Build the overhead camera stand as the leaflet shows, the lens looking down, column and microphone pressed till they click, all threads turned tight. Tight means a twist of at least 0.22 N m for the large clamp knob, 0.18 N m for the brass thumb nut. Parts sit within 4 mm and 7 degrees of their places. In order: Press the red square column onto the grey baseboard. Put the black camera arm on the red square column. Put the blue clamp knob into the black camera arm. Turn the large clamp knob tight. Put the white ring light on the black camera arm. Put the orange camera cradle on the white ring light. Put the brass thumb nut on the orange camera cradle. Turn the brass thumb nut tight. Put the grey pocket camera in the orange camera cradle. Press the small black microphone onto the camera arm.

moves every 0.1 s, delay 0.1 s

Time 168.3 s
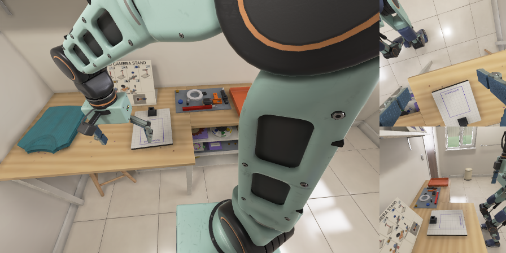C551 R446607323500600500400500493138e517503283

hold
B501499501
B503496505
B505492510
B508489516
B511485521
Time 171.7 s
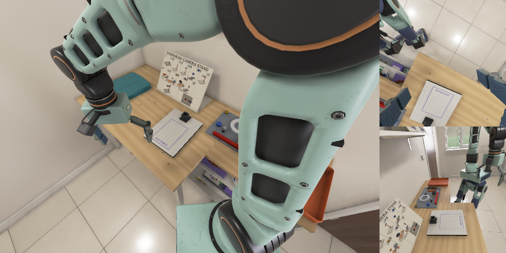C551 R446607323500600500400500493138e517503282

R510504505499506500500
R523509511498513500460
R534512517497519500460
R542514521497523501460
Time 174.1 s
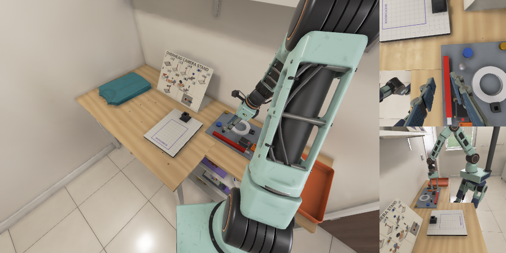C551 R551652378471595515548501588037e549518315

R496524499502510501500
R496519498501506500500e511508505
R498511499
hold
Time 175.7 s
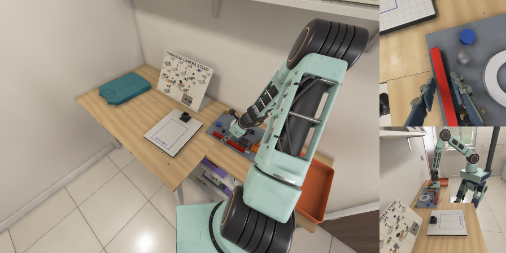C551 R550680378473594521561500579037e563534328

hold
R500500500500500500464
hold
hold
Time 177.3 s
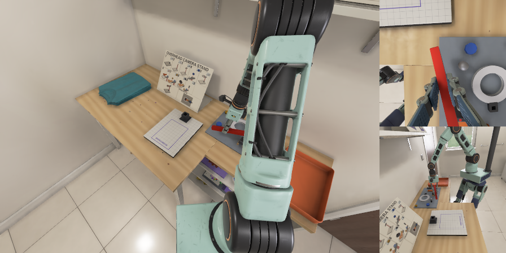C551 R546656379493600504537499593019e537521322

R471449511494477477500
R465454513496477477500
R459458516497476476500
R454466518500477476500
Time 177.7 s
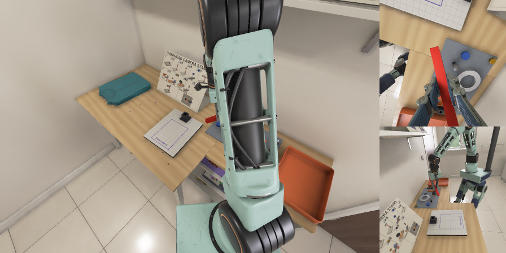C551 R533634384526596500503499600019e514516313

R450475520502477476500
R447487521504477477500e448518490
R445498522507477477500
R445510522509476478500
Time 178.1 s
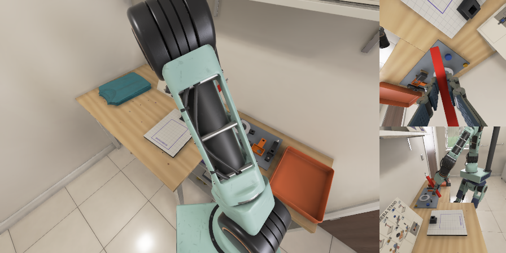C551 R511625393555582518469500595019e494521308

R448520521511476479500
R453529520513477480500
R455536517514476481500
R462538514514478484500
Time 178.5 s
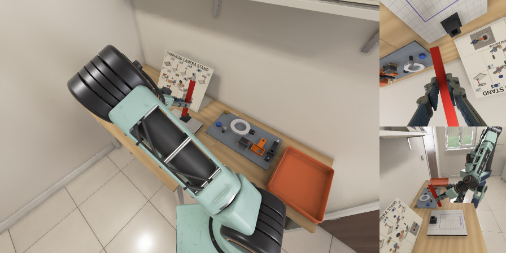C551 R489635401565556551439500579019e470537303

R471537511513480487500
R483531508509486492500
R492523504506492496500
R498513501
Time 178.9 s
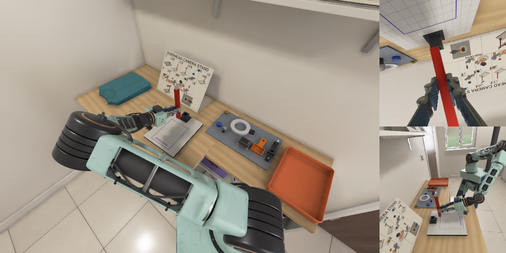C551 R478649405558536573421501562019e451561294

hold
R501500500500499500500
hold
R500500500
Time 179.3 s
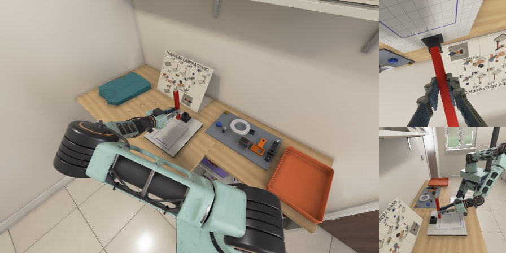C551 R478652405556534575420500560019e449566292

R501500501
R507500507
R513501514
R518502520
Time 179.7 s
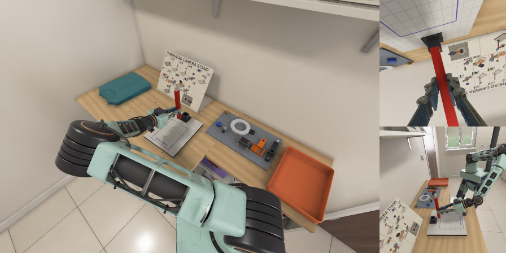C551 R480652408556534575420500560019e449566293

R519502521
R517501518
R511500512
R506502506
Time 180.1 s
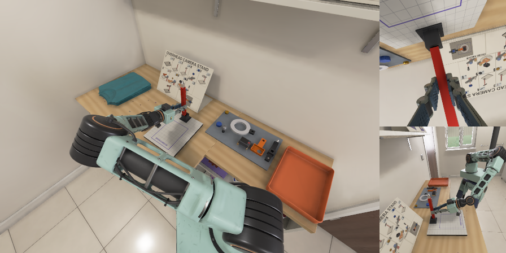C551 R487653416556534575420500560019e451569299

R502505503e501503504
R500507501e500505503
R500508500e500506503
hold
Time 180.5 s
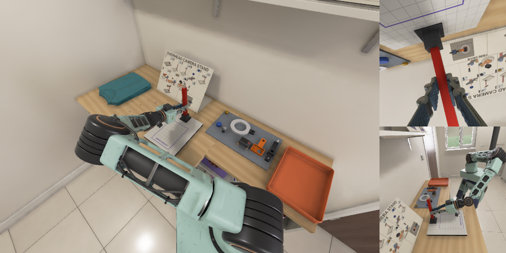C551 R488655417556534575420500560019e451571301

hold
hold
R500500500
R500502500
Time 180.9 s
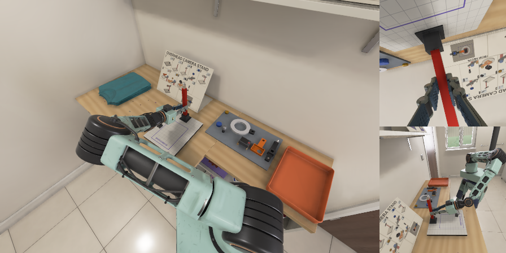C551 R488656417556534575420500560019e451571301

R500509500
R500515500
R500516500500500501500
R500514500
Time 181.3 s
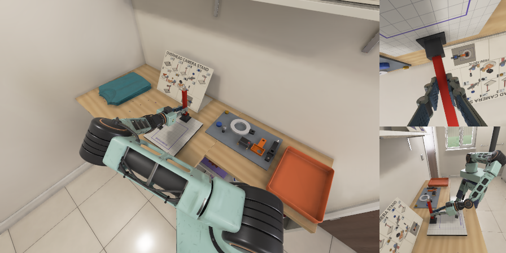C551 R488660417556534575420500560019e451574302

R500511500498499501500
R501509501498500501500
R501510501498500502500
hold
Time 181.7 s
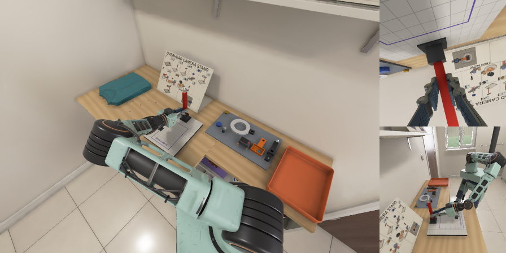C551 R488663418556535575420500560019e451577304

hold
R500504500499500500500
R499499500501500499500
R499498500
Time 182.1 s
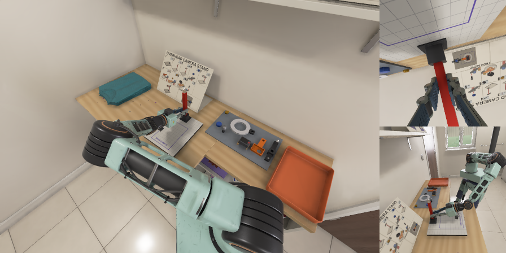C551 R488663417556535576420500559019e451577303

hold
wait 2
R500499500500500499515
hold
hold
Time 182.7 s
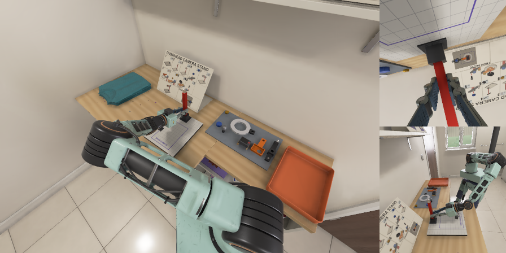C551 R488662417556534576420500559023e451577302

hold
R500499500
R500488500
R499476499500501500500
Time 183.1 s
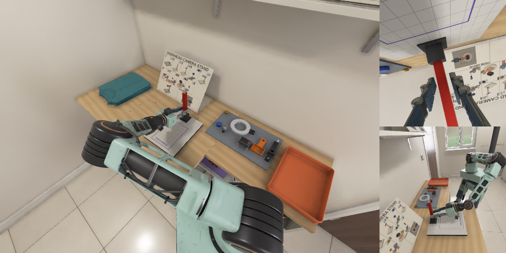C551 R488662417556534576420500559034e451577302

R495470495499506502500
R491471490497513503513
R489473482496519503500
R491476473496522504500
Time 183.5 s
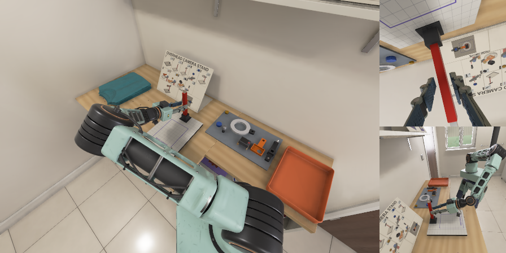C551 R485649414564538567428499569039e454565303

R499481465495524505500
R510486459495526506500
R524493457496529507500
R535497455497532508500
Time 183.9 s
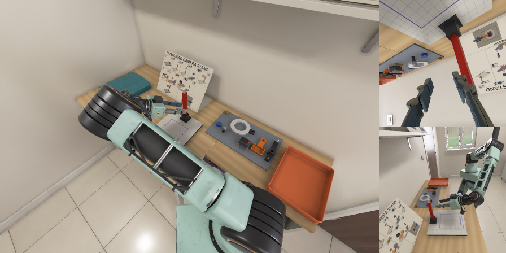C551 R487641398580547538457500590047e459557307

R543502458497534509500
R547505461498535510500
R551507464500535510500
R552508468501535509500
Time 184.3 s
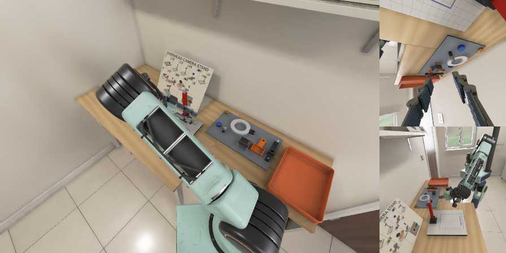C551 R506642381580559496505499600047e468550315

R553510471502535509500e538487528
R553510474503534509500
R554510475504534508500
R553511478505533508500
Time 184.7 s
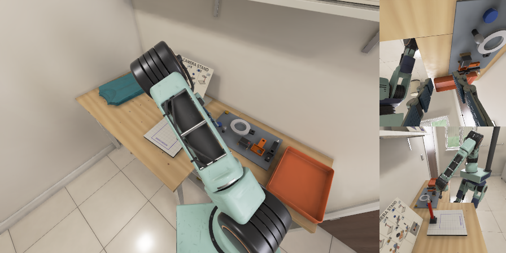C551 R529646369561570462553500585047e483544325

R555512481507534507500
R555511483508533506500
R555511485508533505500
R556511486508533504500
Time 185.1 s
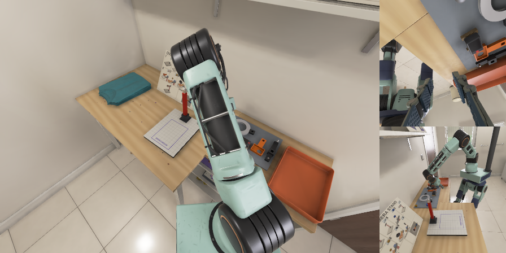C551 R553652361529579447588500548047e503541335

R557512488509533502500
R557511490510532501500
R557511493510533500500
R558511496510533499500
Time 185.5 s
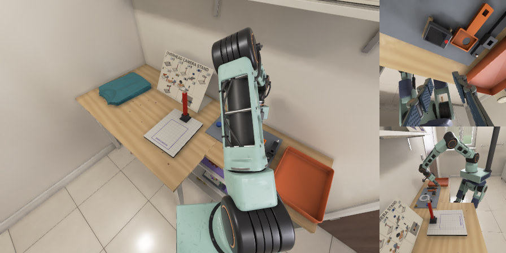C551 R578657356499587451600500499047e526542341

R558512498509532498500
R557511500509532497500
R551511502508528496500
R542511504507523495500
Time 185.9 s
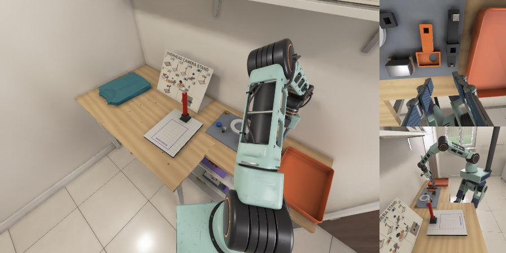C551 R603662356481593468588501452047e550548342

R525513504504515496500
R511515503502507498500
R503510502501502499500
hold
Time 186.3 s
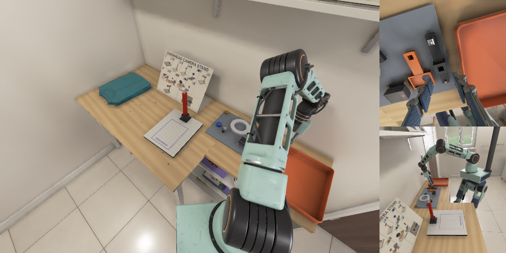C551 R613668357479595476577500436047e560554342

hold
R499500501
R499502501
R500511502500499500500
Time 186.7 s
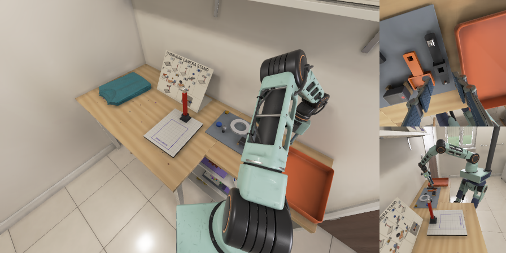C551 R613668357480595476577500436047e560554342

R501520504500498500500
R501524503
R500520501500499499500
R500511499
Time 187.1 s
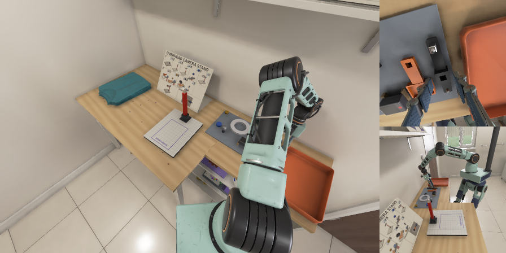C551 R613676358480595476578500437047e562559343

R500504500
R500500500500500500500
R500500500500500500460
R500500500500500500460
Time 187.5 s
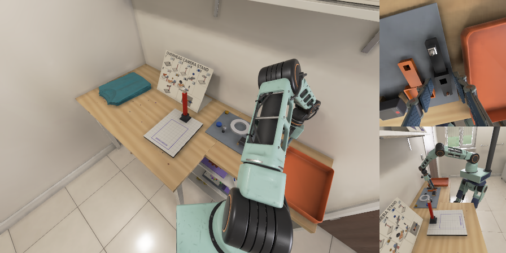C551 R612678358481595475578500438047e562561344

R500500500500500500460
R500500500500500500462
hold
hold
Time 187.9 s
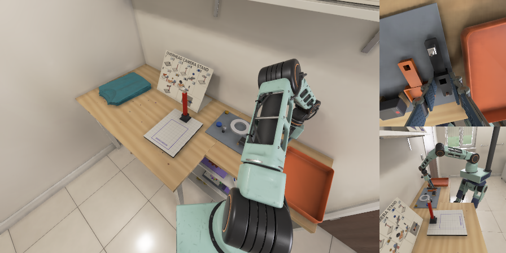C551 R613678358481595475578500438031e562561344

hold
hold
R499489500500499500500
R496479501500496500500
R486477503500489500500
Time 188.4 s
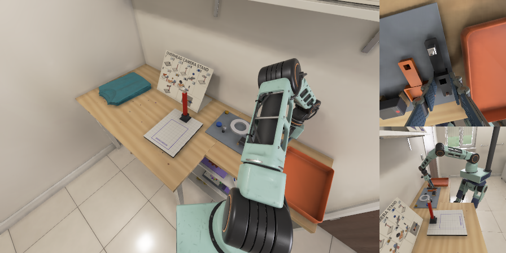C551 R612676358481595475578500438031e561560344

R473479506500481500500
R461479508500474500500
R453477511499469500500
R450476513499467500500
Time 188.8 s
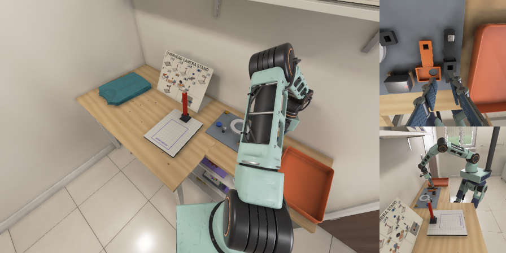C551 R602667360488595472592500461023e549549343

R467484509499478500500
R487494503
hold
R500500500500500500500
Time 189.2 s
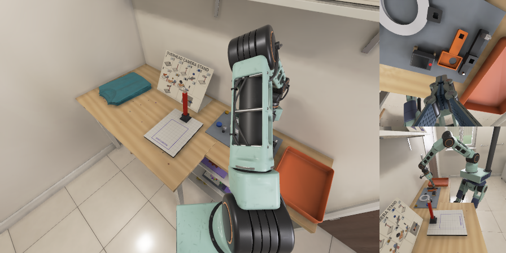C551 R588660364498595469600499492000e536541340

R506501500502504500500
R517504500504510500540
R529508500506517499500
R537509500507523498500
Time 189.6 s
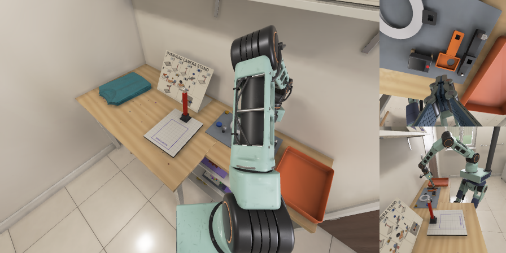C551 R591660364496596472599499485001e538541340

R541508499508525498500
R542508499509524497500
R535507500507520496500
R526505500505516496500
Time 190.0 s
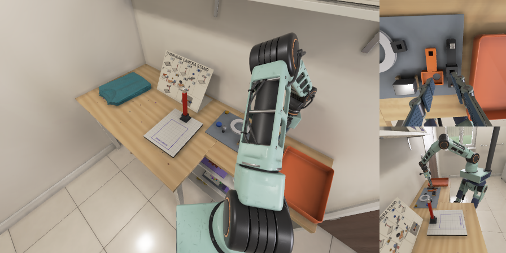C551 R608664364492599485588500452040e551545340

R515508500503510497500
R506512500502505499500
R501511501
hold
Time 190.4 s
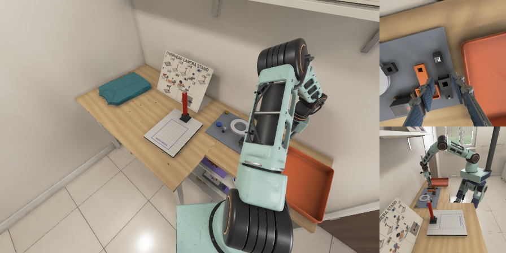C551 R615668364493599492578500437040e556548340

hold
R500501499
R500508499499499500500
R499516500
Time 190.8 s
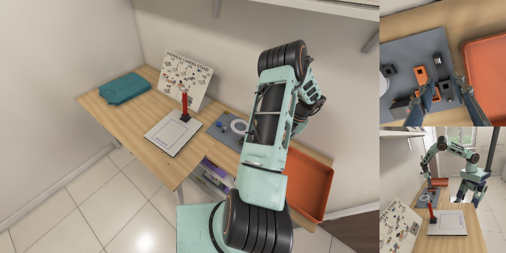C551 R615669364493599492578500437040e556548340

R499521500
R499520500500500499500
R499517500
R499514500
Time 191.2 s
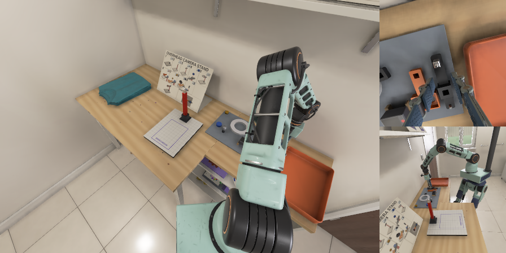C551 R615677364493599491578499438040e557553342

R501508500
hold
R500500500
R500500500500500500460
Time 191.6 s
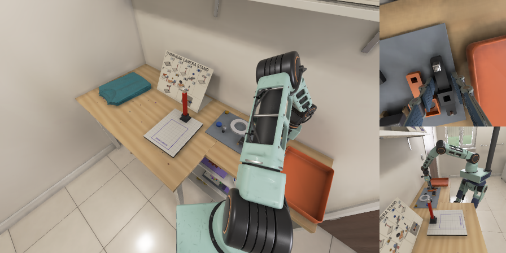C551 R615681364494599491579499438040e558555343

R500500500
hold
hold
hold
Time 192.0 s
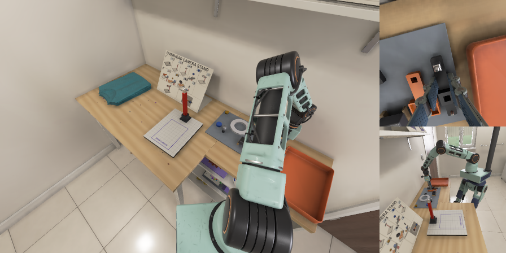C551 R615681364494599491579499438024e558555343

hold
hold
hold
R499489501500498500500
